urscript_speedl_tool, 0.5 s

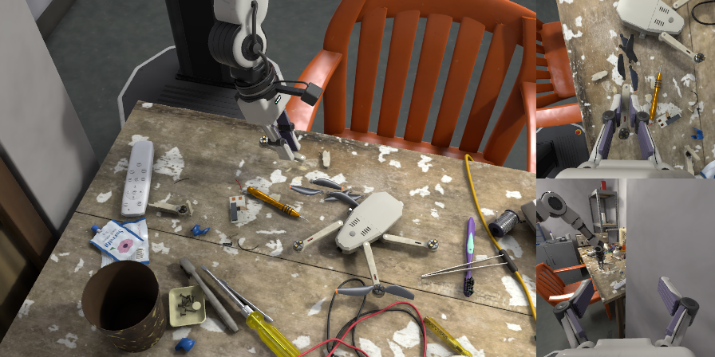R -599 464 953, 68 7 -73, -73 -5 -68, 96. L 1 775 639, 33 93 -17, -46 0 -89, 11. Camera 852, -3 80 60, 100 4 0

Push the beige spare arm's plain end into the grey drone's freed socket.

speedl(in_tool([0.001, -0.001, 0.001, 0.00, 0.00, 0.00]), a=5) # right
rq_move(0) # right
speedl(in_tool([0.138, -0.003, 0.083, -0.46, 0.00, 1.17]), a=5) # left
rq_move(255) # left
